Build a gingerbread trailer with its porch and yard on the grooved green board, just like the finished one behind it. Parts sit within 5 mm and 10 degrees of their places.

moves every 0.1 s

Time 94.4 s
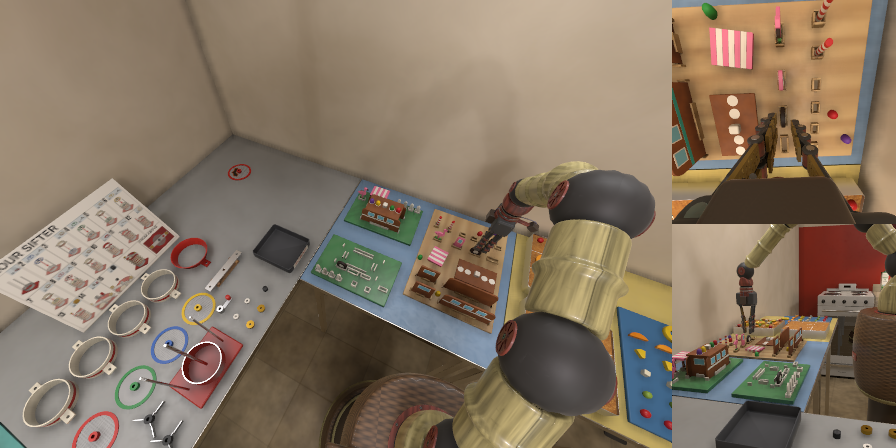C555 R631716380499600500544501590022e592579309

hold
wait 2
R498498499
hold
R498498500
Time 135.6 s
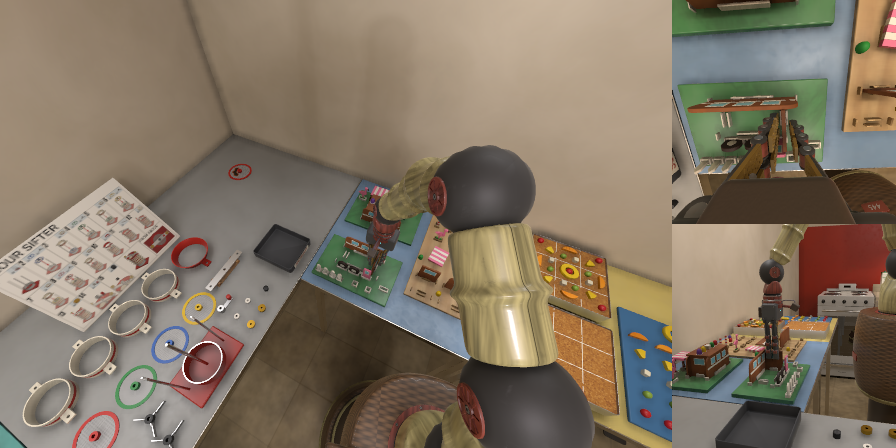C555 R534716364500600500590500456016e541562301

R501490499500500500504
R501480499
R500468499500498500500
R502464498500495500500
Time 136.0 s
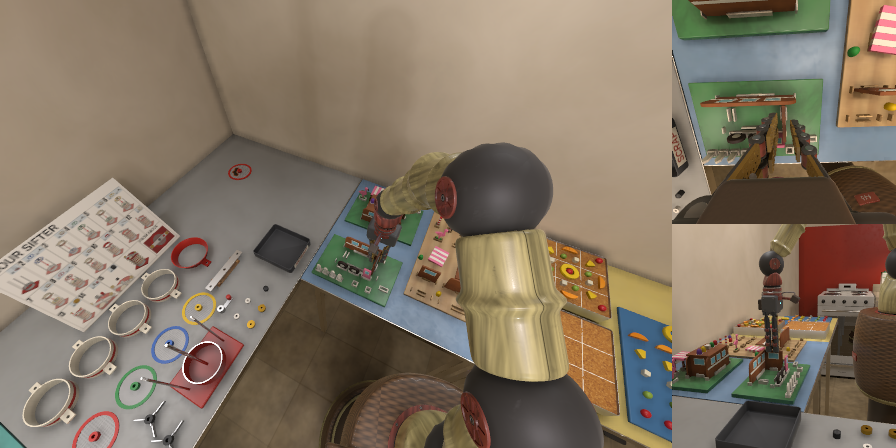C555 R534707363500600500591500458020e542558297

R511469497500489500500
R521479494500483500500
R525486494500480500500
R523489495500480500500
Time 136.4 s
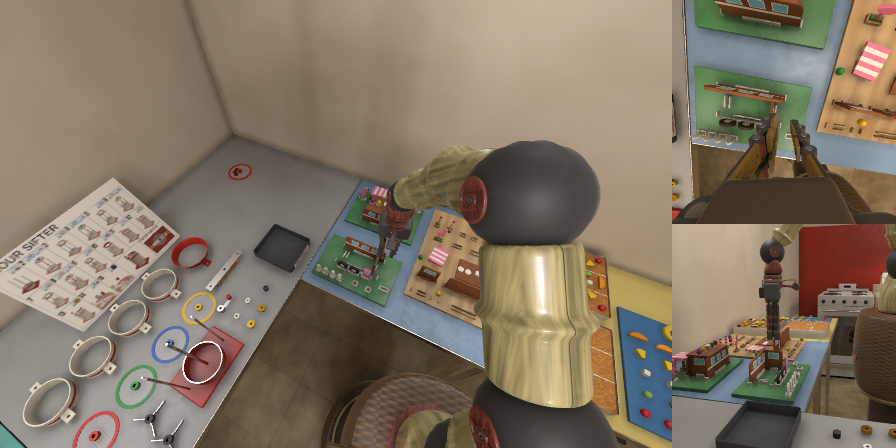C555 R541700362500600500597500477020e546553291

R521492495500480500500
R520494494500481500500
R520495494500481500500
R521495495500480499500
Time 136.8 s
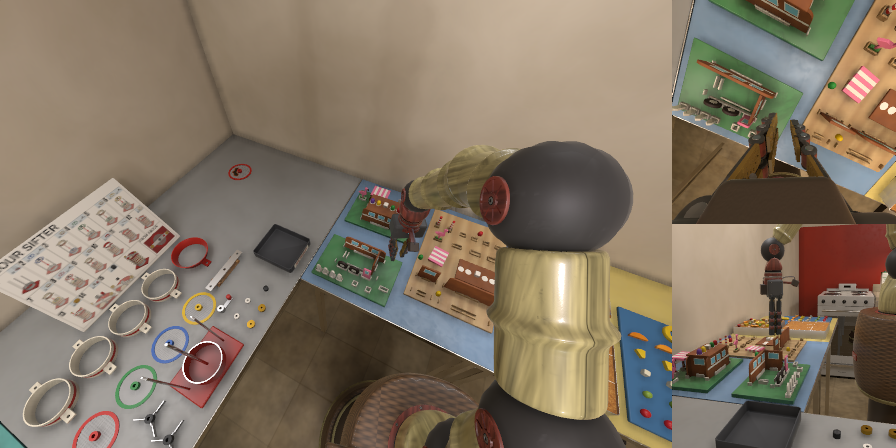C555 R549698360499600500600501504020e549551289

R521496495500480499500
R521496495500481500500
R520497494500481500500
R520498494500480500500
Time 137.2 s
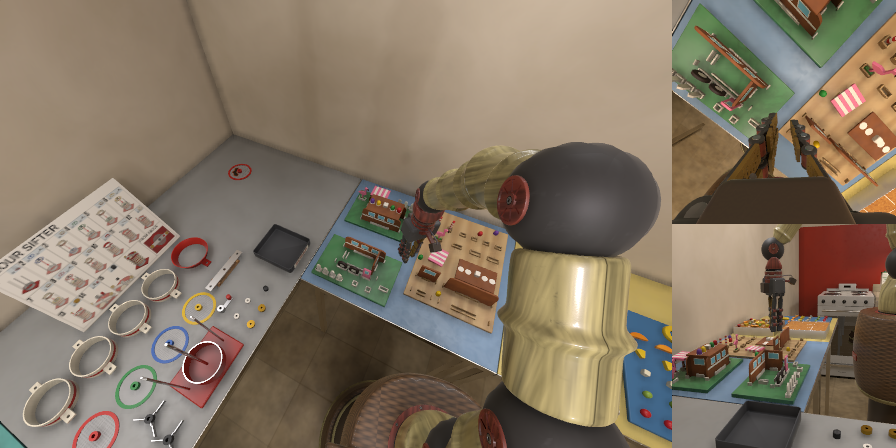C555 R558697359499600500593501536020e553550287

R520499494500480500500
R521500495500481500500
R521500495500481499500
R521501494500481499500
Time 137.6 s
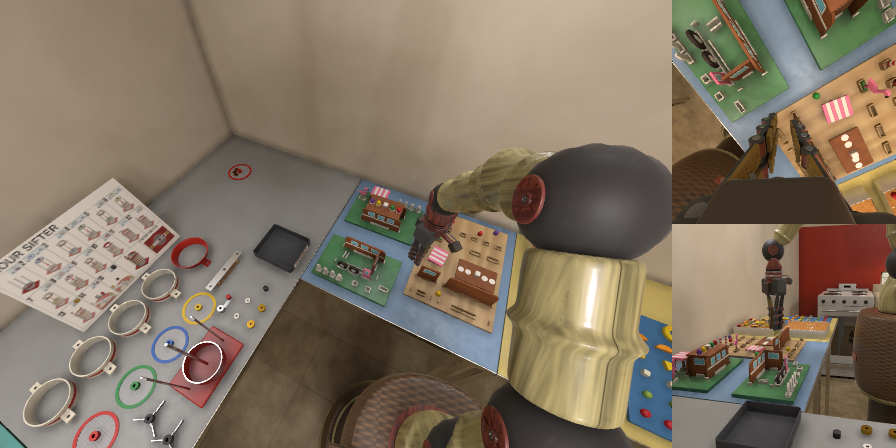C555 R566697357500600500580501560020e556551287

R520502494500481500500
R520503494500481500500
R520505494500480500500
R520507494500480500500
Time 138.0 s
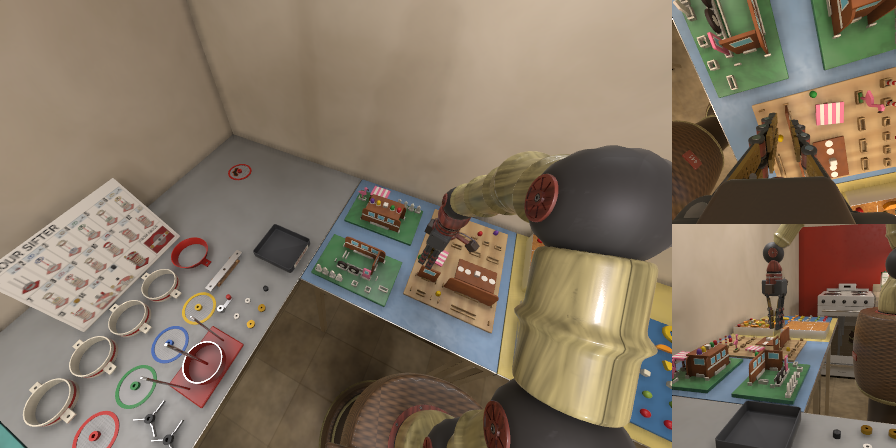C555 R574700355499600499560501580020e560551287

R519512494500482500500
R517516495501485500500
R510516497501491499500
R504512498500496499500
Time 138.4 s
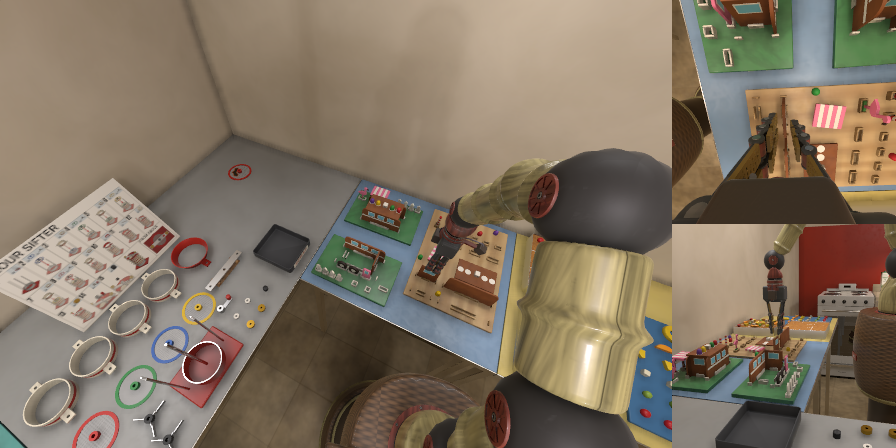C555 R579706354499600500545501589020e563554290

R501505499
R500501499
hold
hold
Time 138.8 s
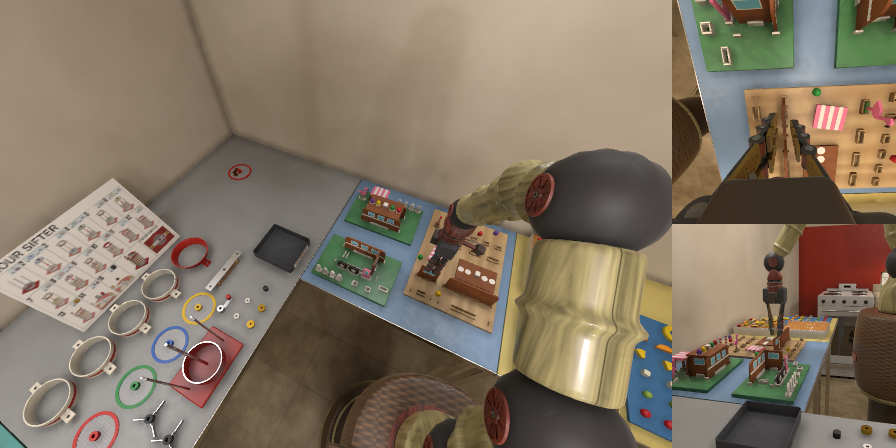C555 R580707354499600499544501590020e564555291

R501507499
R501515499
R500521498
R500519499
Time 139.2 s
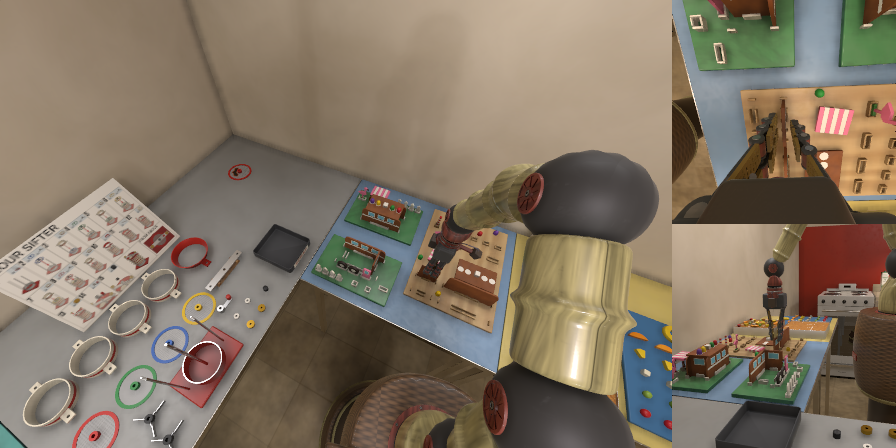C555 R580714354499600499544501590020e565559295

R500511498
hold
hold
R500498499500500500487
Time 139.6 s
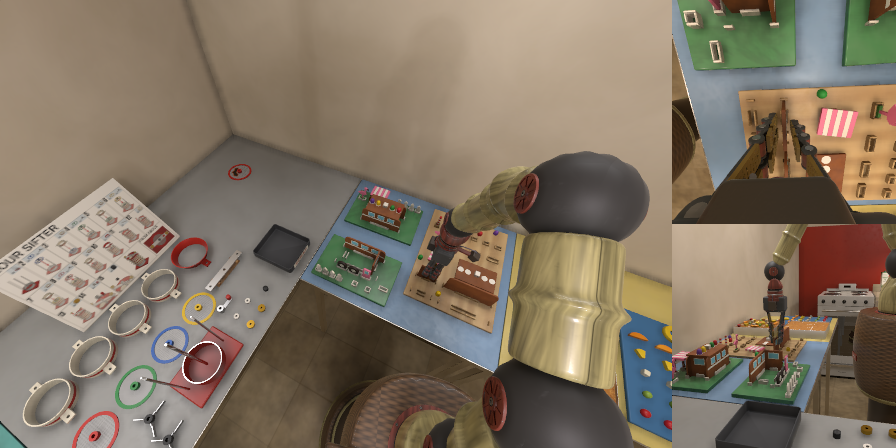C555 R580716354500600499544501590020e565560296

hold
hold
hold
hold
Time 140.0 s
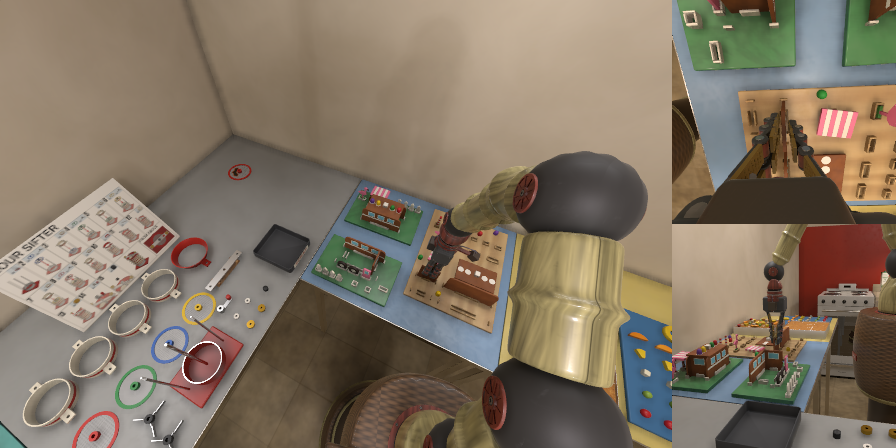C555 R579716354500600499544501590010e565560296

R501498498
hold
hold
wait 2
R500491499
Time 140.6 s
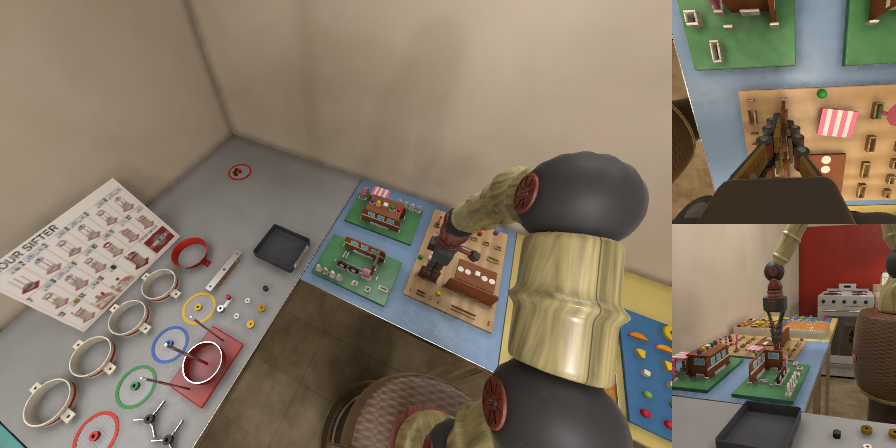C555 R580716354499600499544501590006e565560296

R499481500501501500500
R494470502501504500500
R487465502500509500500
R479466506500514500500
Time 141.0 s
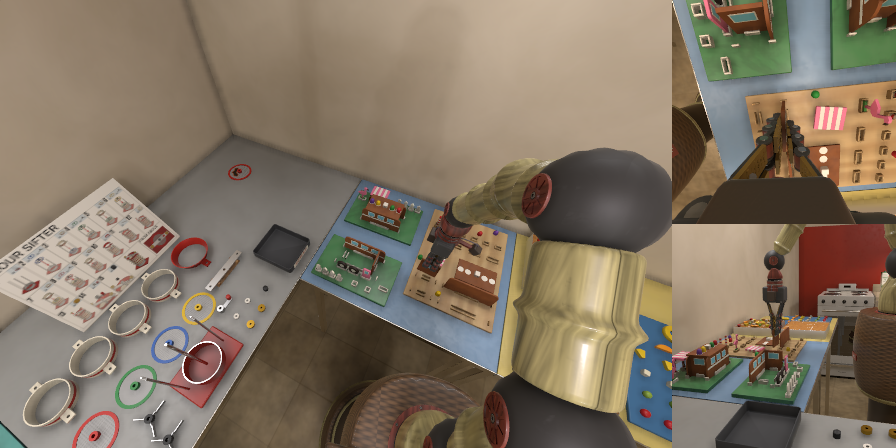C555 R576704355500600500552500585006e562555291

R472473508500517500500
R469480509500518501500
R470483509500519501500
R471485508500519501500
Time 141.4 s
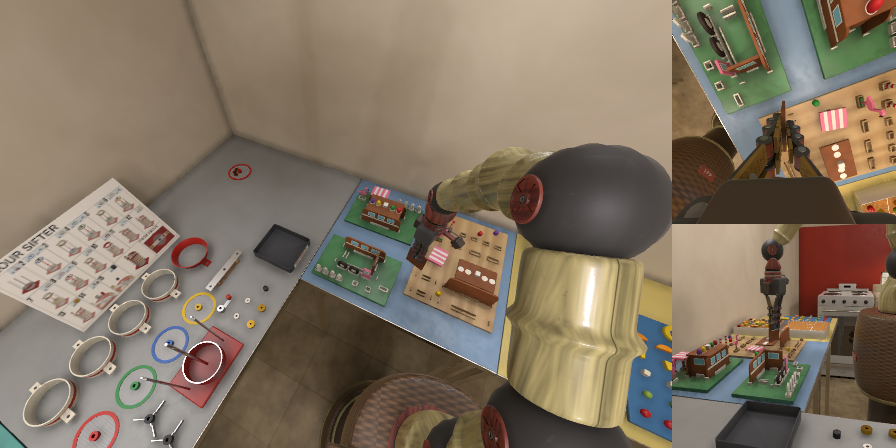C555 R565697358500600500570500571006e556551287

R471486509500519500500
R470488508500519500500
R470489508500519501500
R470490508500519501500
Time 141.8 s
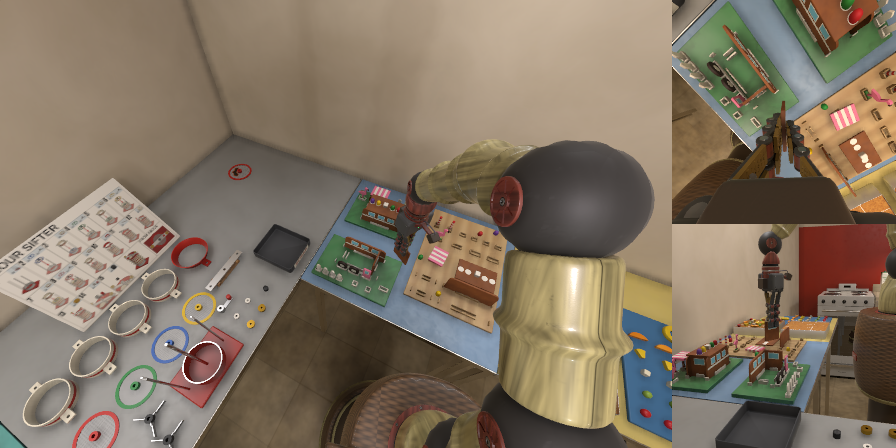C555 R551692363500600500588500547006e551550287

R471490508500519501500
R471491509500519501500
R471491509500519501500
R471492508500519500500
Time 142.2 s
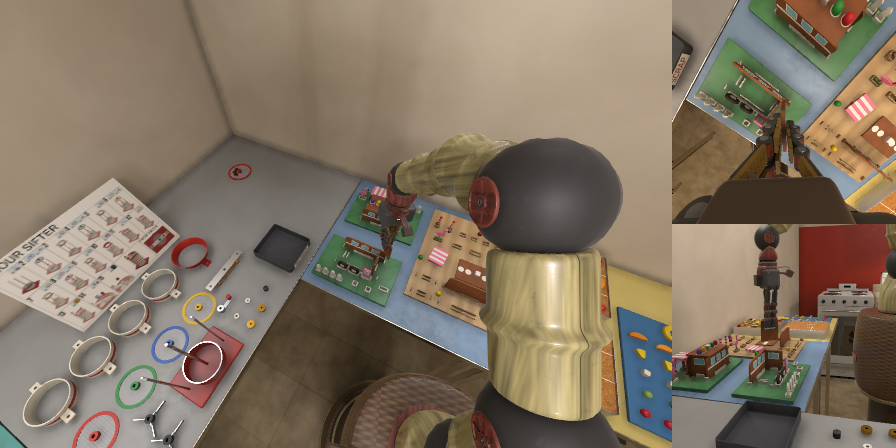C555 R540689366500600500597500524006e545550288

R471493508500519500500
R470494507500519500500
R470494508500519501500
R471494509500519501500
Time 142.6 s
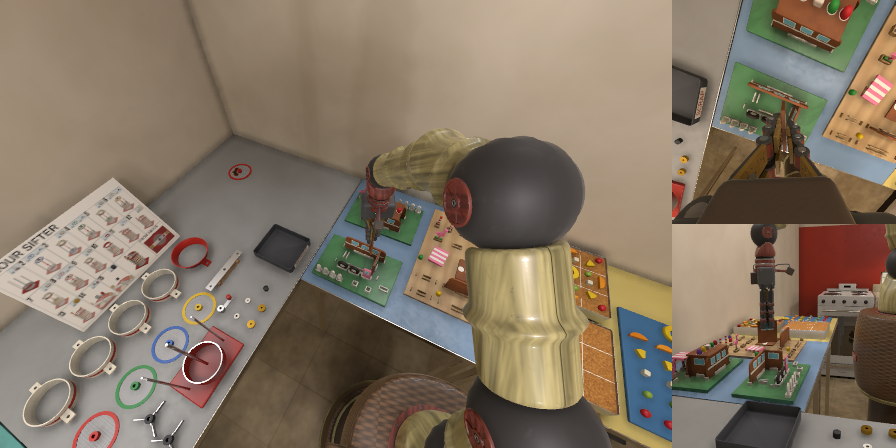C555 R526687370501600499600499494006e540551290

R472496508500518501500
R471498508500518500500
R471500508500519500500
R471504508500518501500
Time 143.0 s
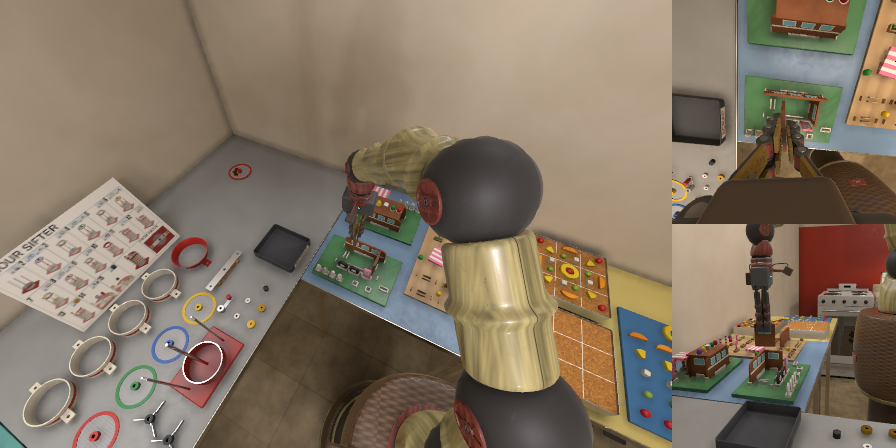C555 R516687374501600498596498471006e535553293

R474509507501516501500
R484518504501511501500
R494525501
R501529498
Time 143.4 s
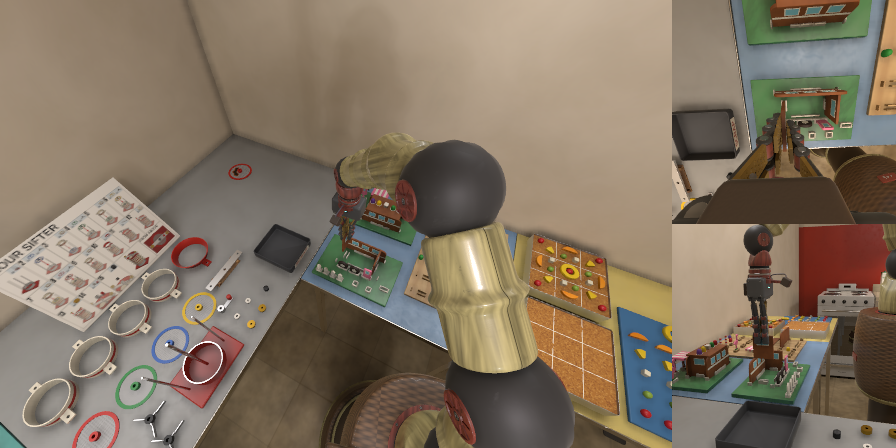C555 R508696376501600499590499456006e531558298

R502530498500500500500
R502530498
R501528499
R501521499
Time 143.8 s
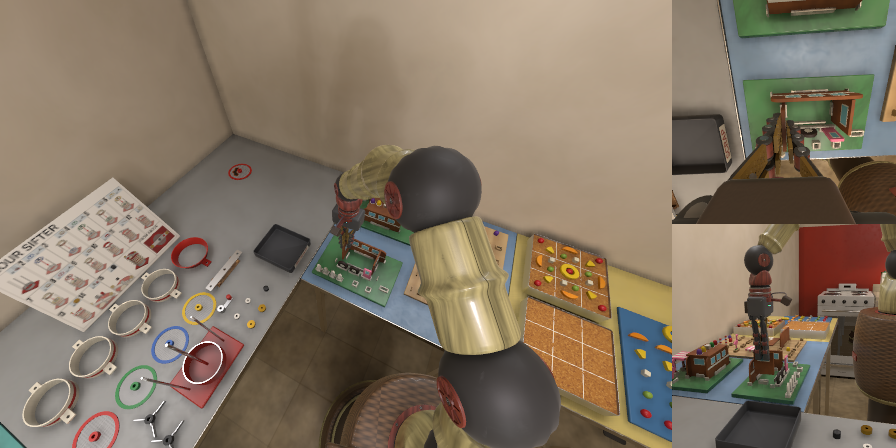C555 R509709376501600498590498456006e529565304

R501513498
R501505499
hold
hold
hold
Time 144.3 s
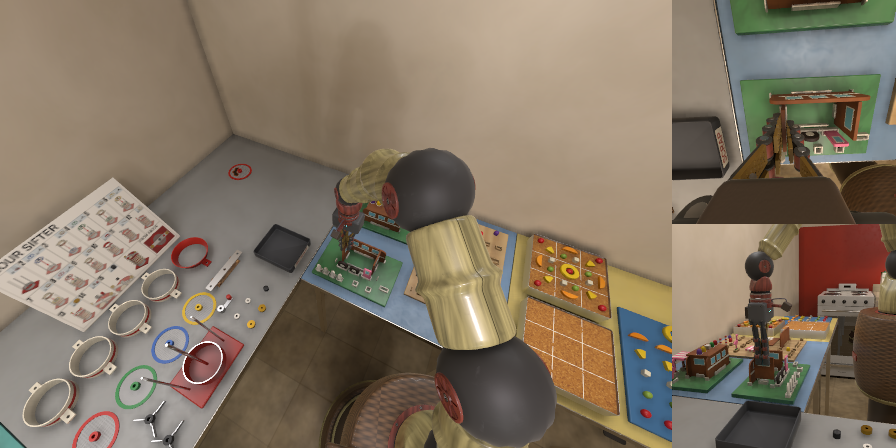C555 R509712376501600499590499456006e529567305

hold
R501499501
R501501501
R501502500
R501503499
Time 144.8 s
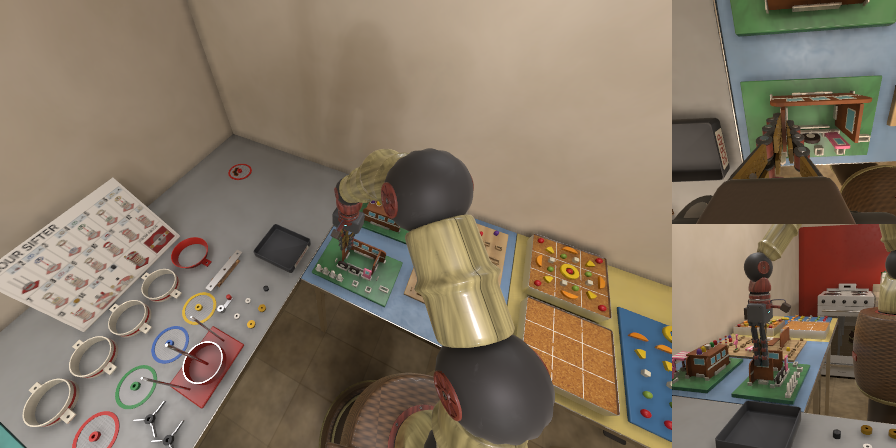C555 R509712376501600499590499456006e529568306

R501503499
R501503498
R501503499
R501503499
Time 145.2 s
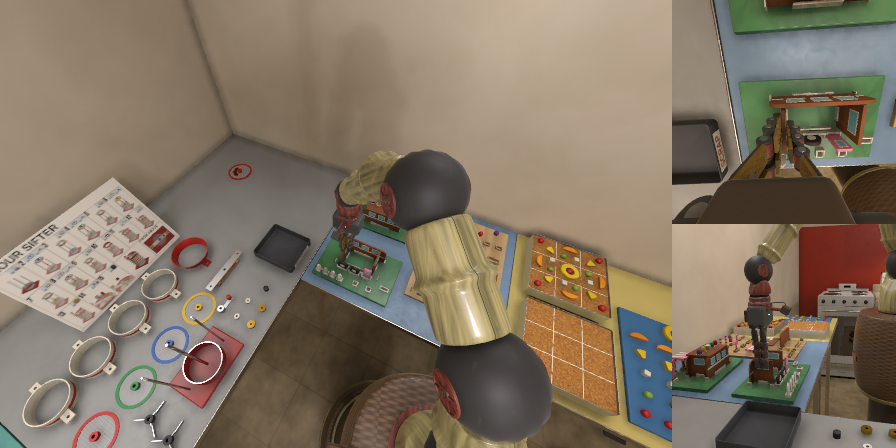C555 R509714376501600499590499456006e528569307

R501503499
R501502499
hold
hold
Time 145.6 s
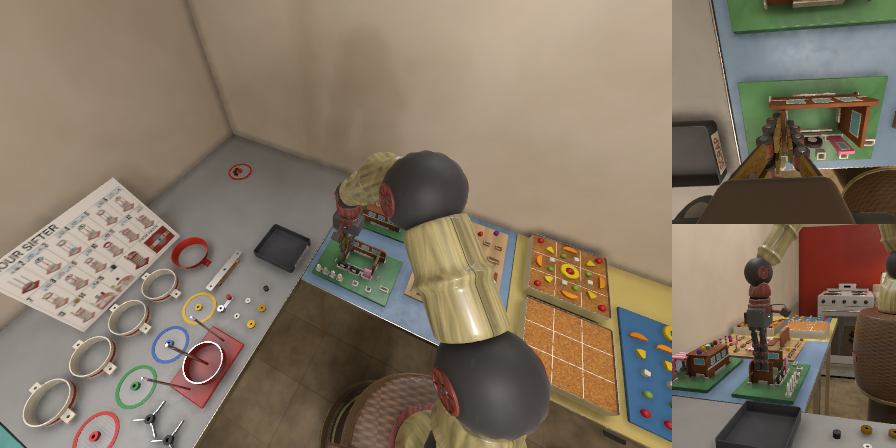C555 R509716377501600499590499456006e528569308

R500500498500500500510
hold
R501500498
hold
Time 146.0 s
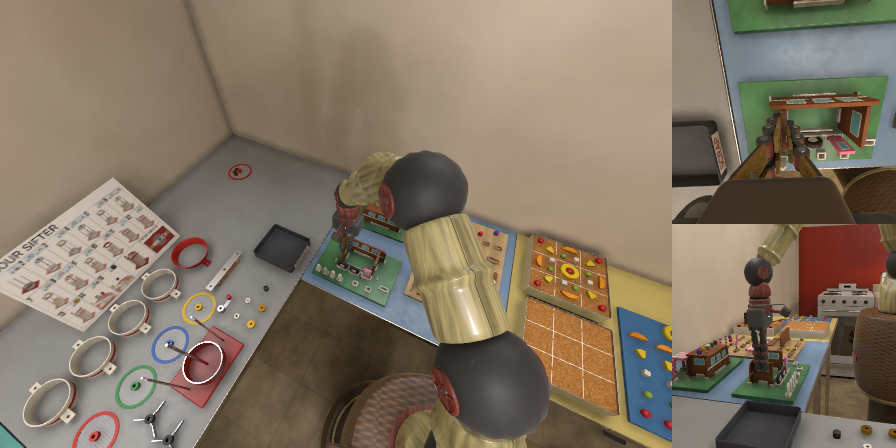C555 R509716377501600499590499456006e528569308

R501500498
hold
hold
hold
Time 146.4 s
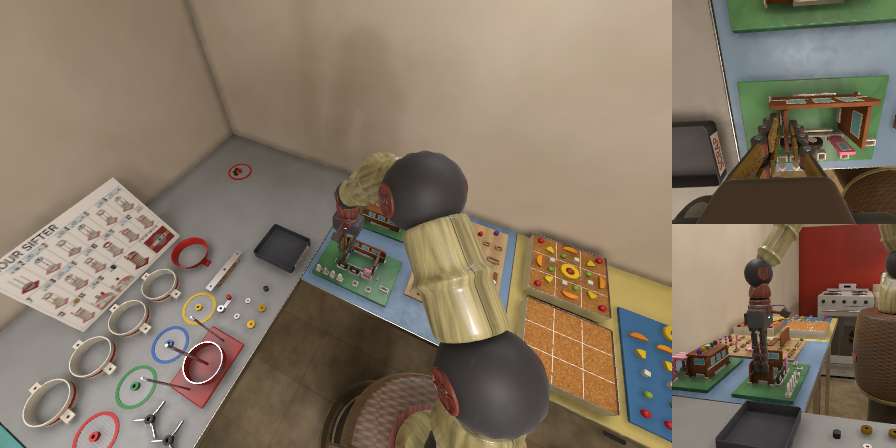C555 R509716376501600499590499456016e528570308

hold
hold
hold
hold
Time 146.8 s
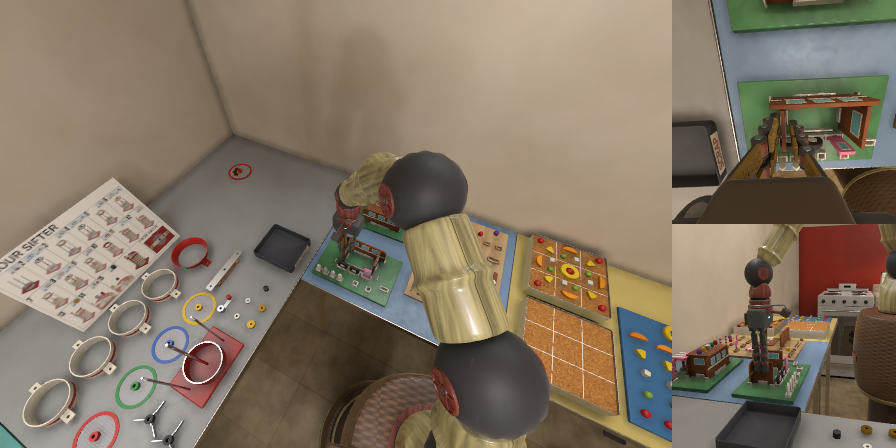C555 R509716376501600499590499456016e528570308

R501490499500500500504
R501481499
R501469499501501500500
R504464497500503500500
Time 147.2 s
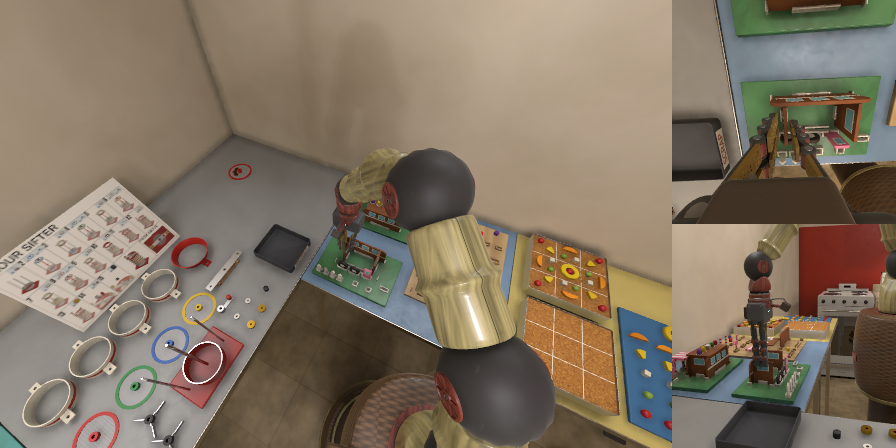C555 R509710376501600499589499455020e529566304

R519465492500508500500
R536473486500514501500
R546481481500518501500
R547485482499519500500
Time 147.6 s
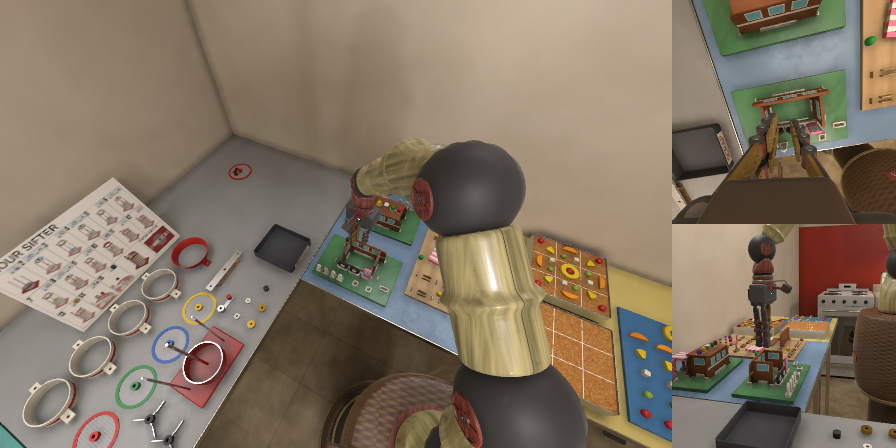C555 R521699372500600500580500440020e537557297

R545489482499519499500
R543491483499519499500
R543493482500519499500
R545494482500518499500
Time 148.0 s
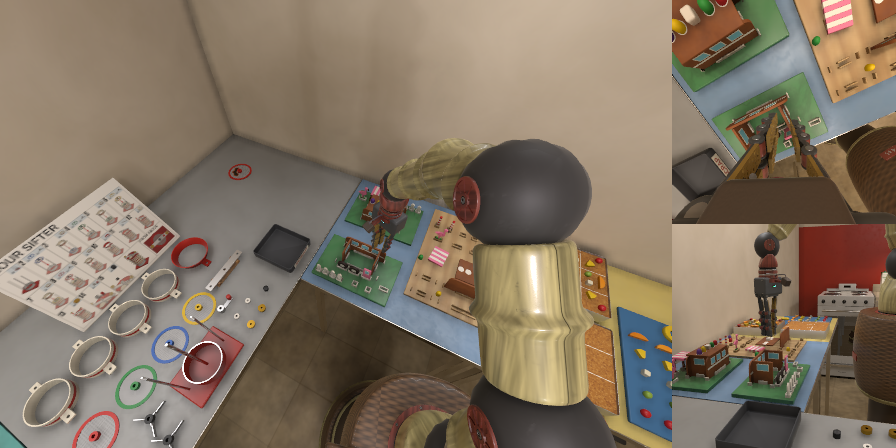C555 R538695365500600499561500421020e545552290

R545495482500518500500
R545495483500519500500
R545496483499519499500
R544498482499519499500
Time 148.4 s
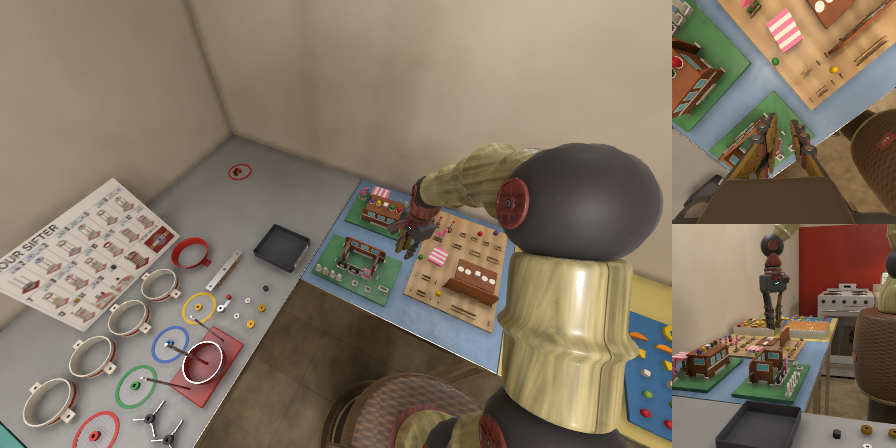C555 R556694359499600499538499407020e552549286

R544498482500519499500
R544499482500519499500
R545500482500519499500
R545501483500518499500
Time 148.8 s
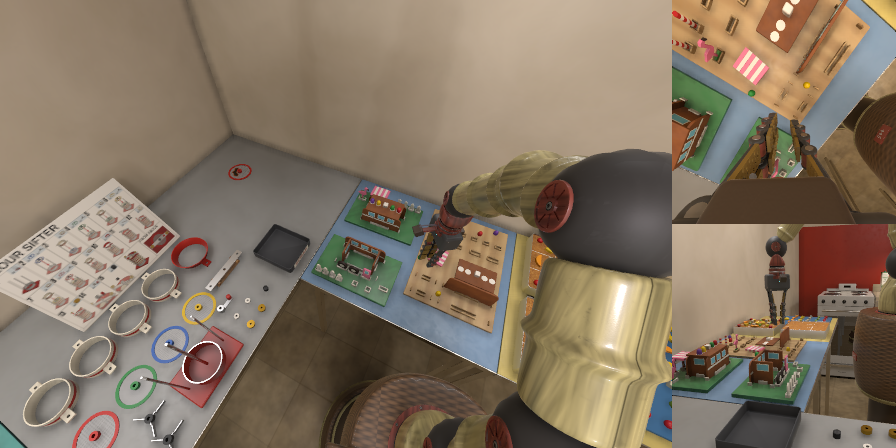C555 R574694352499600499511499401020e560548282

R545502482500518499500
R544503482499519499500
R544504482499519499500
R544506483500519499500
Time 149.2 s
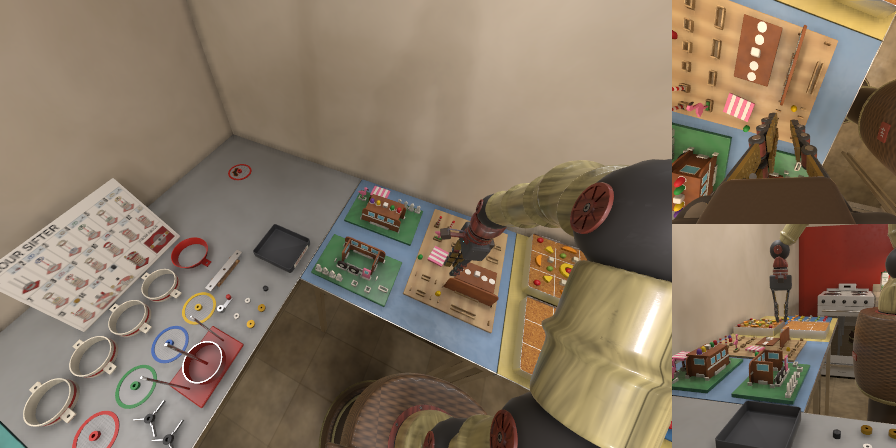C555 R592696345499600499485499401020e567549280

R544509483500518499500
R543512483500518499500
R536517486500515499500
R527520489500511499500
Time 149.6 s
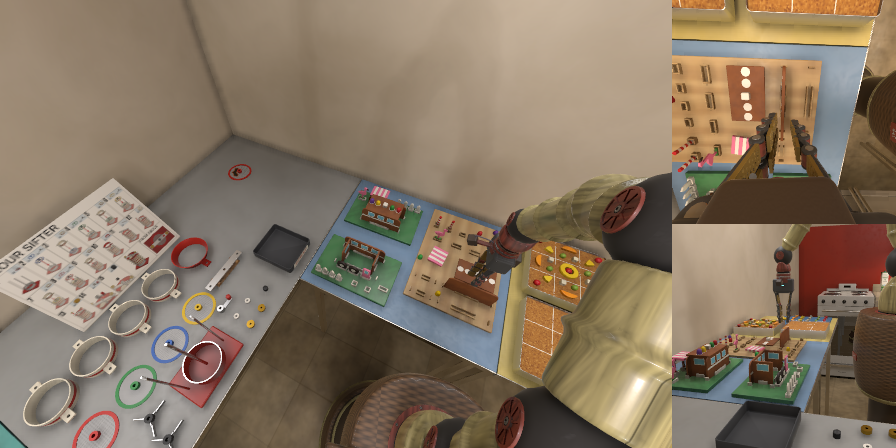C555 R608700339499600499462499407020e576552280

R514518494500506499500
R504513497
R499506500
hold
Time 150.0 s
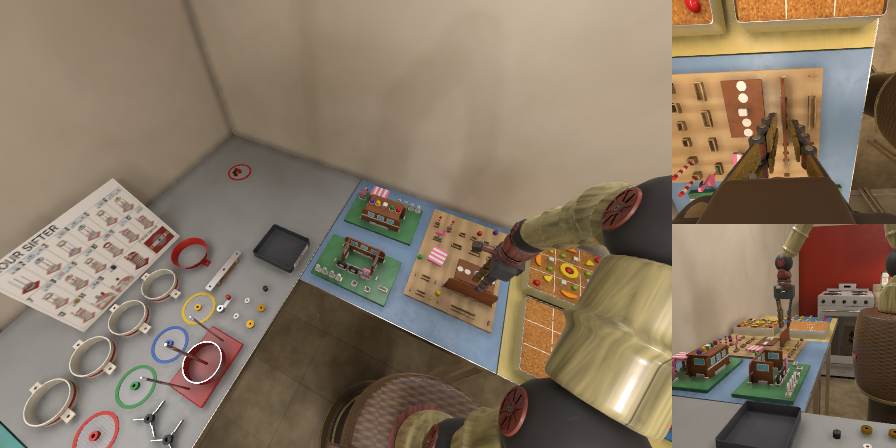C555 R613707337499600499455499410020e579555283

hold
R499498499500500500500
R499500499
R499507499
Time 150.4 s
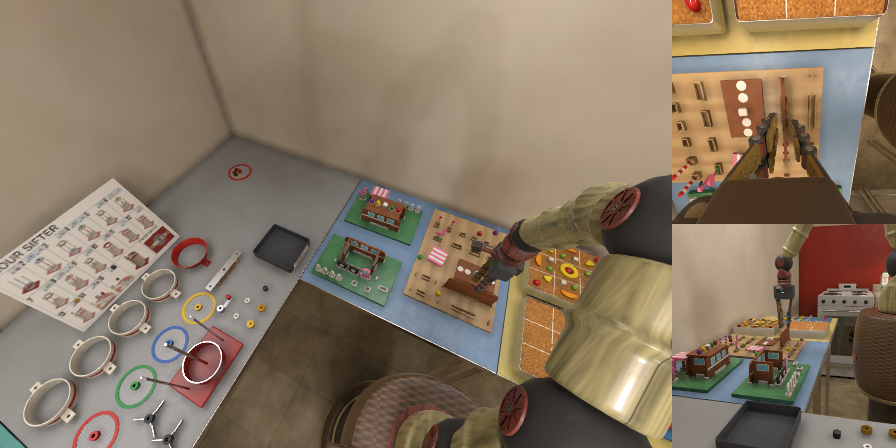C555 R613707338499600499456499410020e580555283

R499515498
R499520498
R500519499
R499511499
